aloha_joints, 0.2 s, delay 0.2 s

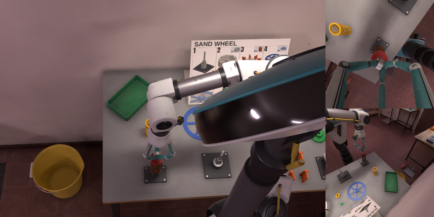R joints 132 29 -113 116 -61 74 94, 372 -21 212, 0 0 -100, -95 31 0, 4, tips 0 -7 198, 4 9 196, -2 9 196. Torso joints 311. Base. Camera -70 229 1415, 44 -25 -87, -40 -91 6
[2.300, 0.511, -1.975, 2.033, -1.068, 1.299, 1.645, 0.02, 0.000, -0.007, 0.198, 0.004, 0.009, 0.196, -0.002, 0.009, 0.196, 0.311, 0.000, 0.000, 0.000]

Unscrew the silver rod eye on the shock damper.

[2.239, 0.525, -1.901, 2.030, -1.110, 1.352, 1.259, 0.39, 0.000, 0.035, 0.175, -0.037, -0.021, 0.166, 0.038, -0.022, 0.166, 0.311, 0.000, 0.000, 0.000]
